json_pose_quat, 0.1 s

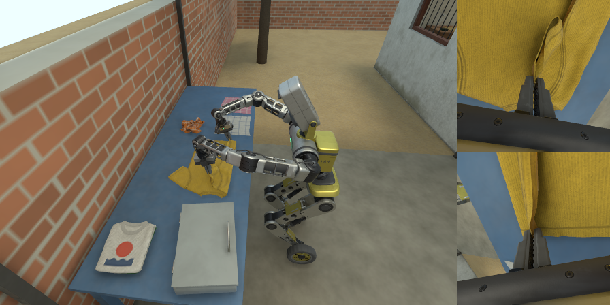R 479 -218 46, -40 0 -92, 92 0 -40, 3. L 558 136 75, -17 0 -99, -99 1 17, 4. Base. Camera 327 1060 1013, 10 -76 -65, -99 -11 -1
{"right": {"position": [0.479, -0.218, 0.046], "rotation": [0.144, -0.694, -0.691, 0.142], "gripper": 0.003}, "left": {"position": [0.558, 0.136, 0.075], "rotation": [0.058, 0.702, -0.707, -0.061], "gripper": 0.004}, "base": [0.000, 0.000, 0.000]}

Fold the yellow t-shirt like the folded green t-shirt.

{"right": {"position": [0.482, -0.219, 0.036], "rotation": [0.151, -0.693, -0.690, 0.148], "gripper": 0.000}, "left": {"position": [0.567, 0.136, 0.052], "gripper": 0.006}}
